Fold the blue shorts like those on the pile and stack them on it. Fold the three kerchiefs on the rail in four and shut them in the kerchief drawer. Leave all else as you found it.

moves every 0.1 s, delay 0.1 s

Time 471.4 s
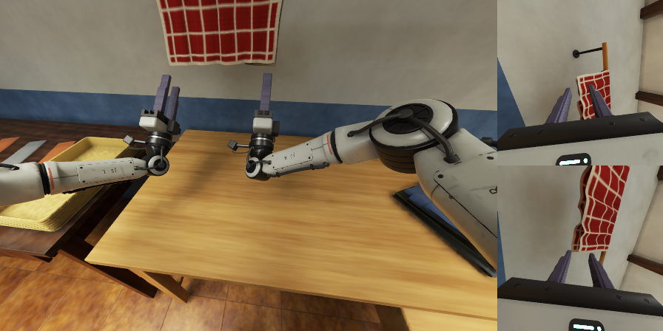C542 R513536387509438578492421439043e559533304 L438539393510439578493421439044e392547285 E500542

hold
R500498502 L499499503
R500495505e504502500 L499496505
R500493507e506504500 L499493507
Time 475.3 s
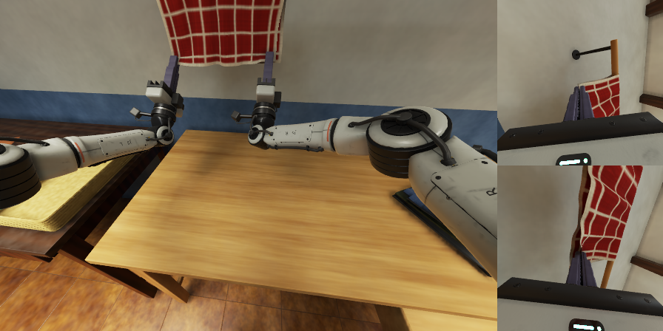C542 R515523405510438578493422438002e558536304 L438526411509438578493421439002e404544293 E500542

L500501501
hold
hold
hold
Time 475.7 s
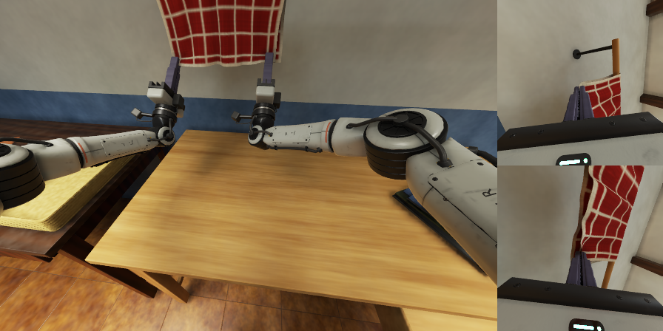C542 R515523406510438578493421438002e557536304 L438527412509438578493421439002e405545293 E500542

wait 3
R500497494498500500500 L499495495499500500500
R500493487496500500500 L497490490497500501500
R500488480495500501500e519475497 L495484484494501501500
R500485476493500501500 L495481480493501501500
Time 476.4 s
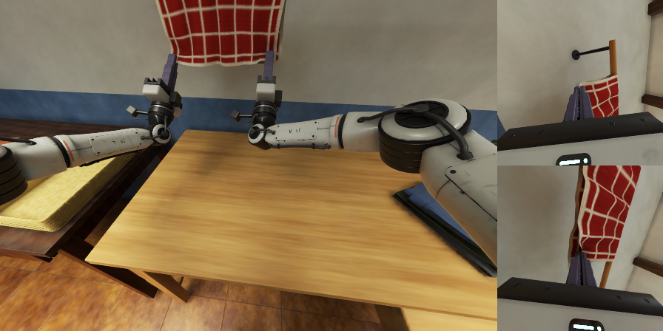C542 R515521402510441581493419442002e561533304 L437524409509441580494419442002e401542291 E500542

R499483475492500501500 L495479478493500501500
R500482475492500501500 L496478479492500501500
R500482477492500501500 L496478480492501501500e478478479
R499480478492500501500 L496477481492501501500
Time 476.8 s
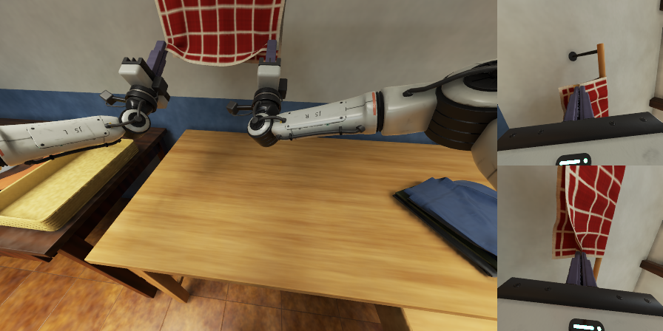C542 R515514391510452587495412452002e570521302 L435514400510451587494413452002e388534281 E500542

R499479479492501501500 L497477482492500501500
R499478481492501501500e509478490 L498476482491500501500
R499477483492500501500e508477489 L498475484491500501500
R499475484492500501500e508479489 L498474485491500501500
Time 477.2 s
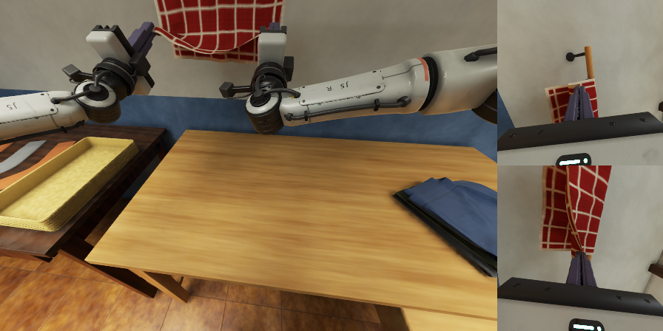C542 R514504382511463592495407463002e576511298 L434504391511463592495407463002e380525272 E500542

R499474486491500502500e506480489 L499473486491500501500
R499473487491500502500e505480488 L499474486491500501500
R499472487492500501500e504480488 L499474486492500501500
R499473487492500501500 L499474487492500501500
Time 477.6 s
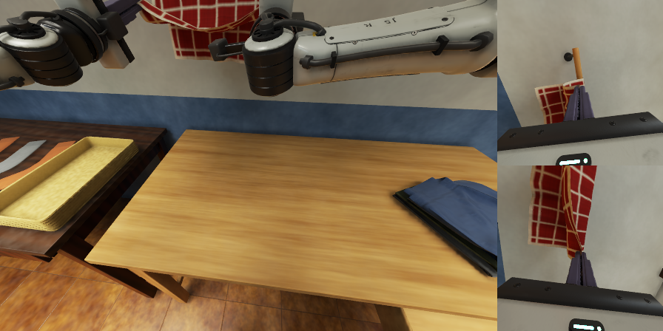C542 R514493376511476596497403476002e579502293 L434492385512475596497403475002e378515264 E500542

R499474487491500501500 L500474487491500501500e503469481
R500474486491500501500 L499475486491500501500e505468479
R500473484491500501500 L499475484490500501500e506472480
R499474483491500502500 L499476484490500501500e505479483
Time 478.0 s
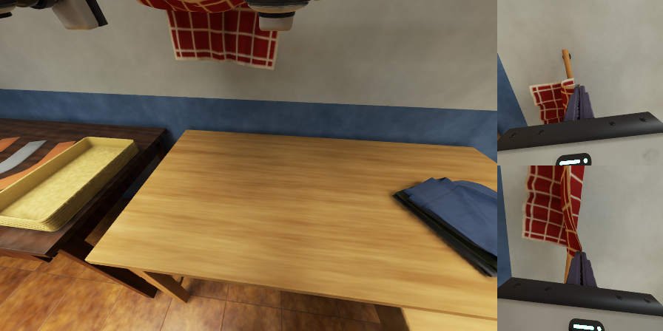C542 R514481369511489599498401489002e579494288 L434481379512488598499401488002e379503256 E500542

R499476483490500502500 L498476483489500501500e505484488
R499477482489500501500 L499477482488499502500e505489493
R499476481489500501500 L500477481488500502500e506491498
R500477480489500502500 L500479480488500501500e506492501
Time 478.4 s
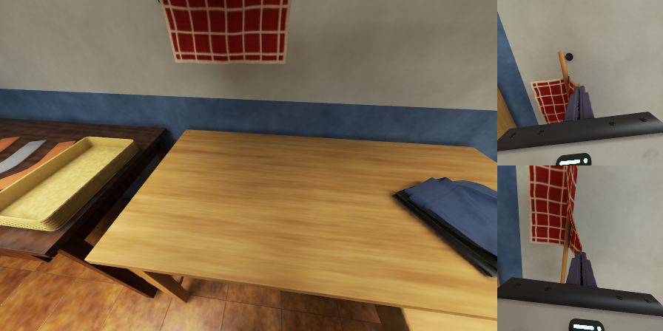C542 R513470362511505599500400505002e578487282 L433470371511504599501400504002e381495250 E500542

R500480478488500502500 L500482477487500501500
R500484475487501502500 L501485475487500502500e510487499
R500490470486501502500 L501490471486500502500e510489501
R501496468485500502500 L501496468484500502500e510490502
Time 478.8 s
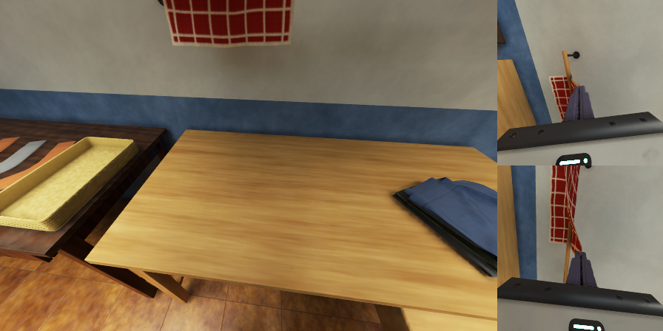C542 R513462351511524596503403524002e573480277 L433462360512523597503403523002e384491250 E500542

R502499468484500502500 L501499467484500502500e512489502
R503502468484500502500 L502502468484500502500e513487501
R503508471484500502500e492490487 L503508472483500503500e514488503
R505513476484500502500e497490487 L504514476483500503500e514490507
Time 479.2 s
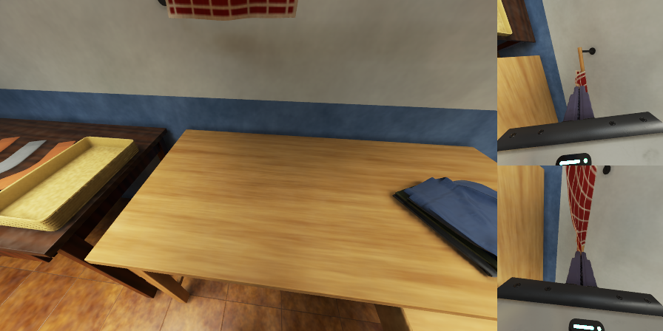C542 R514462337510546588505411546002e569475271 L434462346511546588505411546002e389486250 E500542

R507522480484500502500e503493489 L506523481484500502500
R508527484485500502500e509495491 L507528484485499502500
R507525489488501501500e509497494 L507525488488499502500
R505519493491500501500e506500499 L505519493491500501500
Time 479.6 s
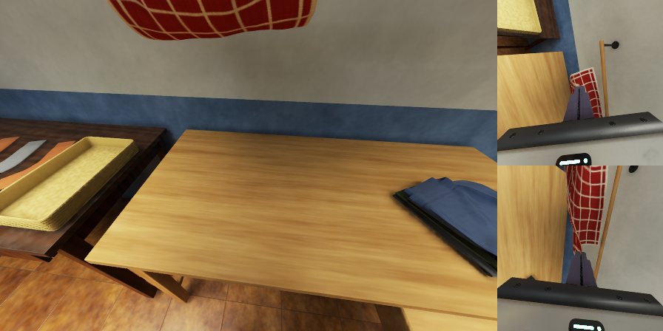C542 R517472329509565576507424565002e571472266 L437472338509565575508424565002e393483252 E500542

R502510497495500501500e504501501 L501511497
hold
L500500500
R500500499
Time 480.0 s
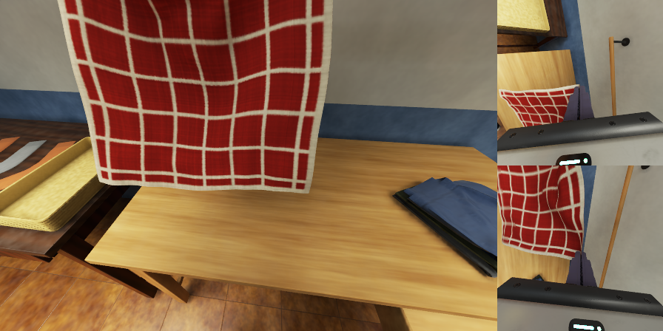C542 R518476327508570571508428569002e573472266 L438476336509569572508428569002e394483253 E500542

hold
hold
hold
hold
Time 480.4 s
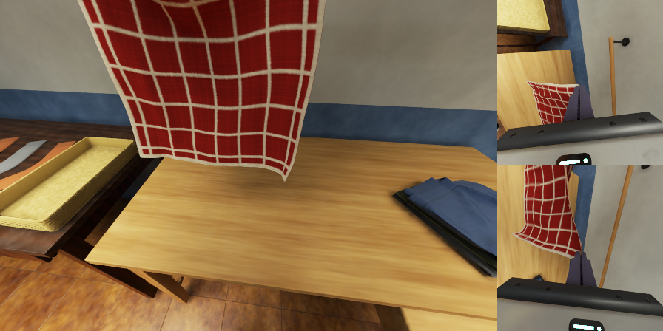C542 R518476327508569571508428569002e573472266 L438476337509569572508428569002e394483253 E500542

hold
hold
hold
hold
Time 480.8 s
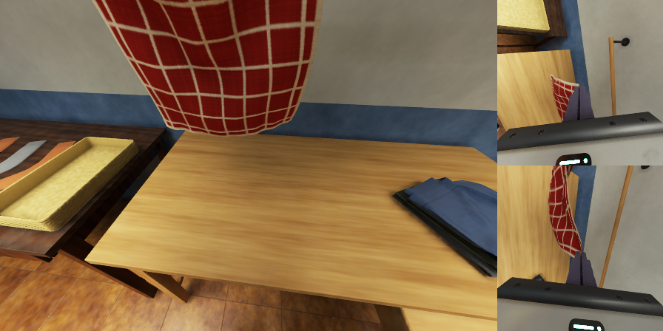C542 R518476327508569571508428569002e573472266 L438476337509569572508428569002e394483253 E500542

hold
hold
hold
hold
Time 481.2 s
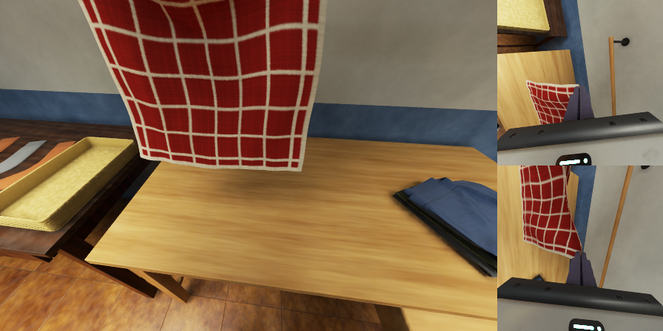C542 R518476327508569572508428569002e573472266 L438476337509569572508428569002e394483253 E500542

hold
hold
hold
hold
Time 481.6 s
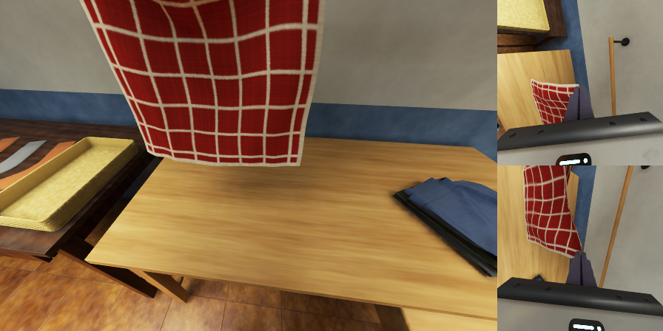C542 R518476327508569572508428569002e573472266 L438476337509569572508428569002e394483253 E500542

R502507498497500500500e504500497 L501507498497500501500
R505514496495500501500e509500495 L501514496495500501500
R508522493493500501500e513503499 L502522494492500501500
R510528491490500501500e516504501 L503528492490500501500
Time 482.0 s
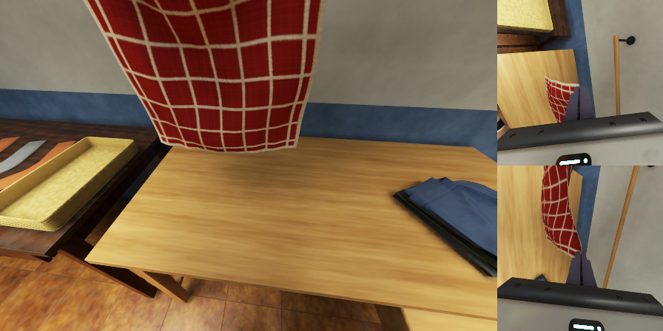C542 R520480326508573568509431572002e574472265 L438480335508573568509431572002e394483254 E500542

R510531491489500501500e516504500 L503531492489500502500
R509532491488500502500e515506502 L503532492489500502500
R507532491489500502500 L503532491489500501500
R505532491489500501500e512507504 L502532492489500501500
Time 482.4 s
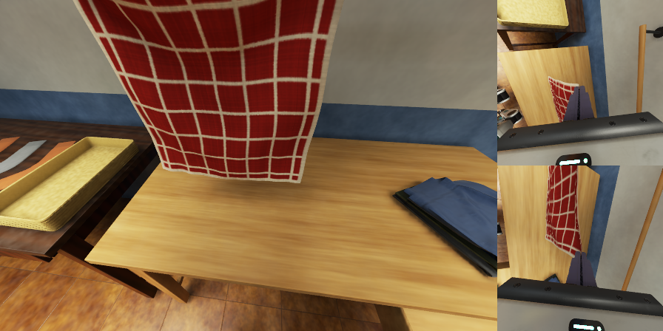C542 R524493322506583556510444582002e582474265 L440493332506583556510444582002e393485256 E500542

R503532491491500501500e511504499 L502532492491500501500
R503531492493500501500e512505500 L502532492493500501500
R503531492494500501500e512508504 L502531492494500501500
R502532493494500501500e511509506 L502531493494500501500
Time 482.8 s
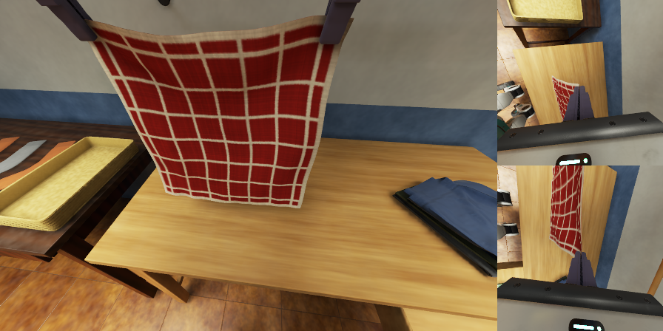C542 R525507319505589546510454588002e587477266 L441507328505589546511454588002e390489257 E500542

R502532494494500501500 L502532493494500501500
R502531493494500501500 L502531493494500500500
R502531493494500500500 L502531494494500500500
R501531494494500500500 L501531494495500501500
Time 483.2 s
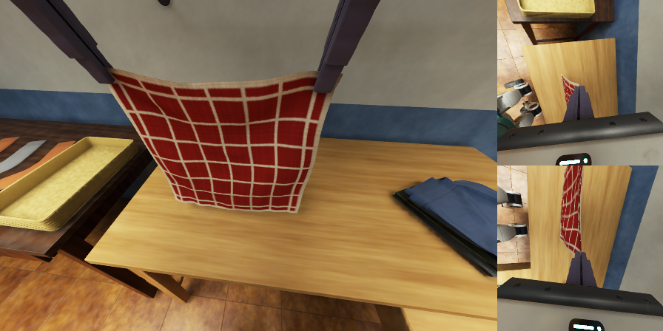C542 R526521315504592538511462592002e592481269 L442521325504592538511462592002e387493259 E500542

R500532496e508508505 L500532495496500501500e492509499
R500530496 L500530496e491509497
R500524497 L500524497
R500517498499500501500 L499517498
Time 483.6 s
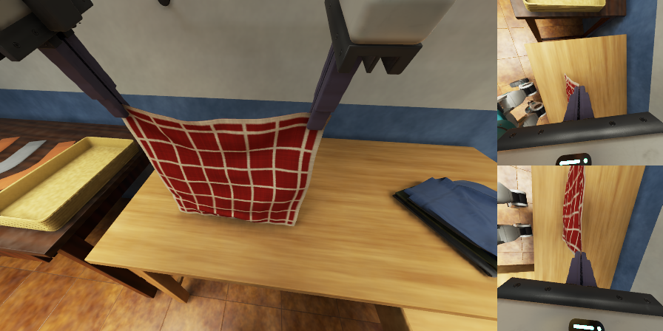C542 R527535314505594534511465593002e595485272 L442535323503594534511466593002e384498259 E500542

R499509499 L500509499
L500503500
R500500500
hold
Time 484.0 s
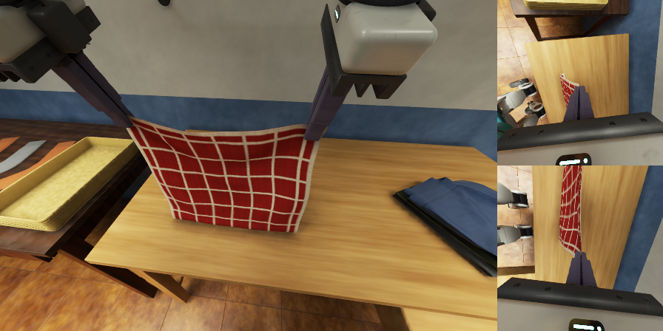C542 R526538313504594534511466593002e596486273 L442538323504594534511466593002e382500259 E500542

hold
hold
hold
hold
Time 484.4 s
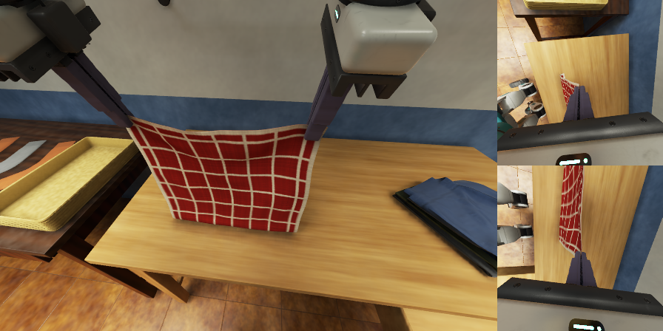C542 R527538313504594534511466593002e596487273 L442538323504594534511466593002e382500259 E500542

hold
hold
hold
hold
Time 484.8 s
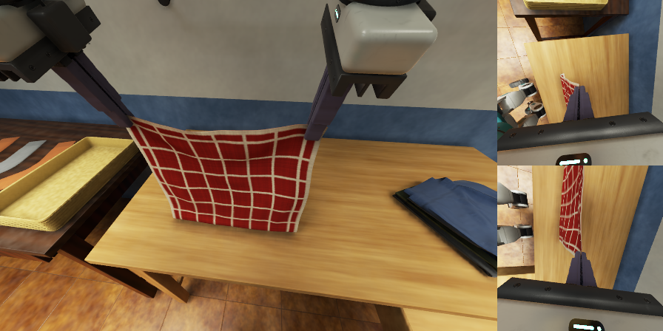C542 R527538313504594534511466593002e596487273 L442538323504594534511466593002e382500259 E500542

hold
hold
R501500506 L501500505
R502500512501500499500 L502501512501500500500
R503502519 L502502519
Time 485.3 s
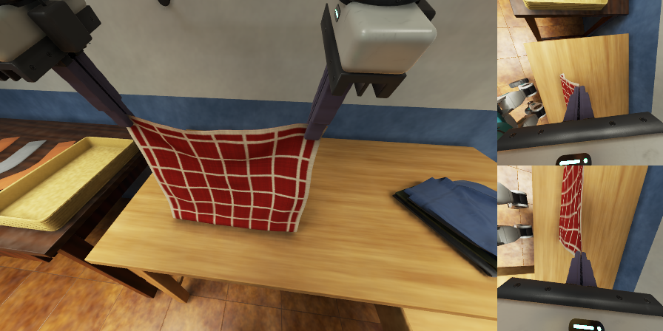C542 R527538314504594534511466593002e596487273 L442538324504594534511466593002e383500259 E500542

R503502524501500500500 L503502524501500499500
R503503527501500500500 L504503526502500499500
R503505527502500500500e497503506 L504504526e509498510
R503506525 L503505526502500500500e510497510
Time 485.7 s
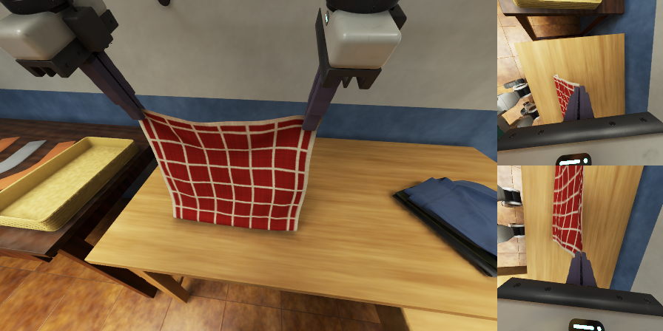C542 R528539324504594535511465593002e595489276 L443539334504594535511465593002e386500264 E500542

R504506525502500500500 L503506526502500500500
R503507526503500499500 L503508525502500500500
R503510525503500499500 L504510525503500499500
R503512522503499500500 L503513523504500499500
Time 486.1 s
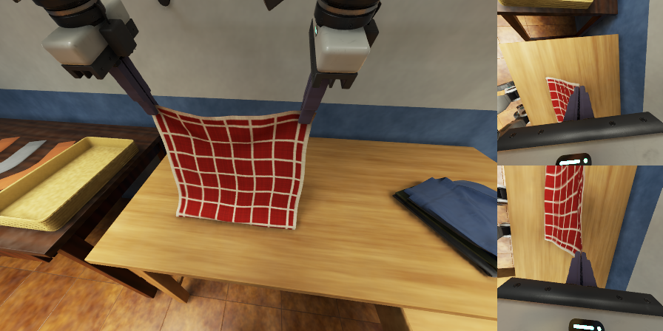C542 R529542335505593538511462592002e593491279 L444542345504593537511463592002e390500269 E500542

R503515521503499500500 L503515521504500500500
R503517520503500500500 L503517519503500500500
R502519518503500500500e499506505 L502519518503500499500
R502519517503500500500 L502519518503500499500
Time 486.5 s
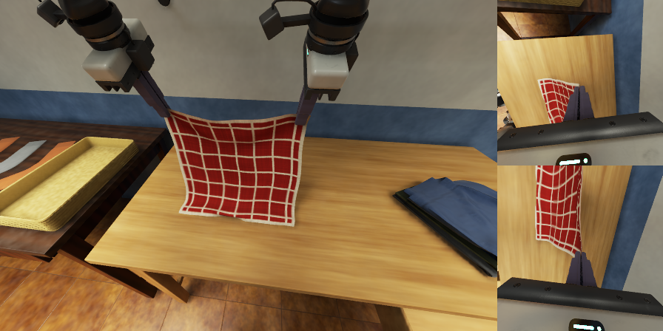C542 R530548345505591541510458590002e593495283 L446548354505591542511458590002e391503273 E500542

R502519517503500499500 L502519518503500500500e503505506
R503519518503500499500 L503519518503500500500
R503519519504500500500 L503519518503500500500
R502518519504500500500 L502519518503500499500
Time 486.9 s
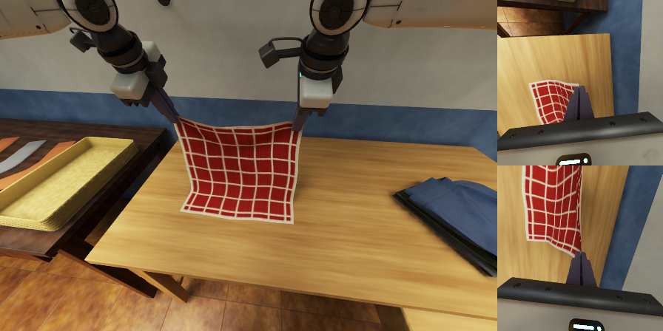C542 R531557353506589545510454588002e593498285 L447557363505589546511454588002e393506277 E500542

R503519519503500500500 L502518519504500499500
R502518519504500500500 L502518519504500499500
R503518519504500500500 L503518519504500500500
R503518519504500499500 L503518519504500500500
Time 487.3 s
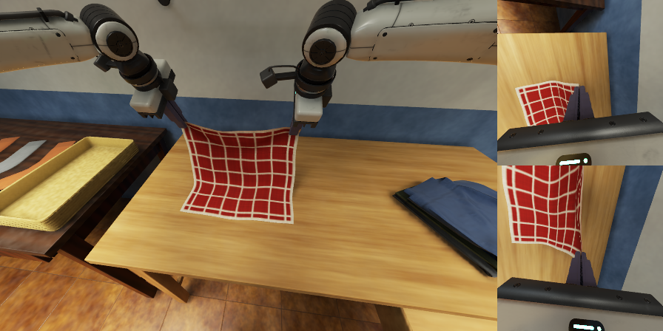C542 R532565361506586550510450586002e592503288 L448565371506586550510450586002e394510280 E500542

R503518519504500499500e496507506 L502518519504500499500e506507507
R502518519504500500500e496507506 L502518519504500499500
R502517519504500500500 L503517519504500499500
R502518519505500499500 L503518519505500500500
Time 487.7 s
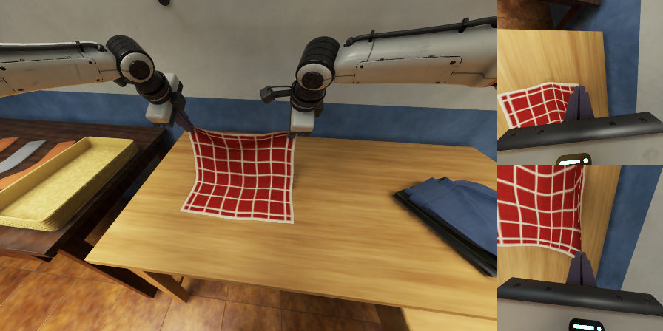C542 R533573370507583555509445583002e591507291 L449573379507584555510445583002e397514284 E500542

R503518519505500499500 L502518519505500500500
R503517519505500499500 L502517519505500499500
R503517519505500500500 L502517518505500499500
R501514515505499500500 L502514515505500500500
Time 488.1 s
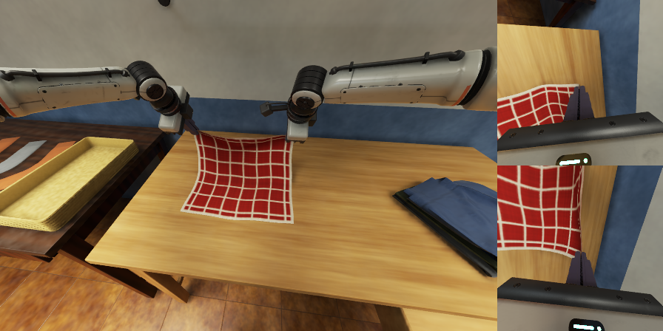C542 R534581378508580560509439579002e589512294 L450581388507580560509440579002e400519288 E500542

R501510510 L502510511504500500500
R501504505502500500500 L501504506
L500501502
hold
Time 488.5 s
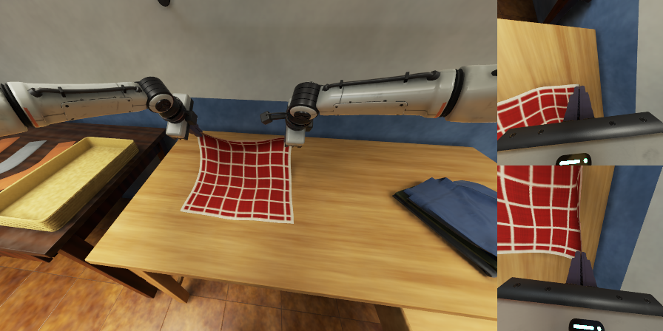C542 R535586383507577564508436576002e588516296 L450586393507577564509436576002e401522290 E500542

hold
R500500500
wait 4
R500501496 L500501496
R501502491 L500502491501500499500
